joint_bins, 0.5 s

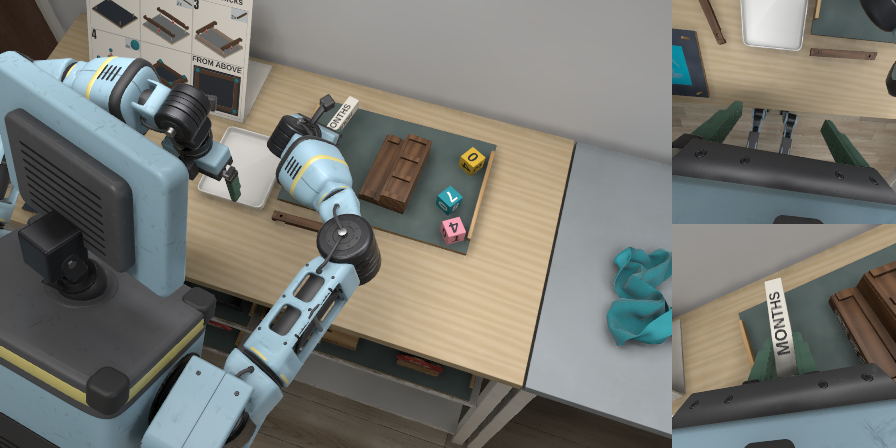R joints 123 14 -105 70 51 -60 -102, 746 -83 86, 71 -6 -71, -8 -100 0, 25. L joints 144 15 -87 99 -67 95 -95, 433 9 253, 0 0 -100, 0 -100 0, 110. Torso joints 345. Base. Camera -24 -515 1295, 41 23 -88, 46 -89 -2

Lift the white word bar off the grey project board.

158 167 133 196 139 100 136 1 128 128 128 128 128 128 128 255 129 128 128 128
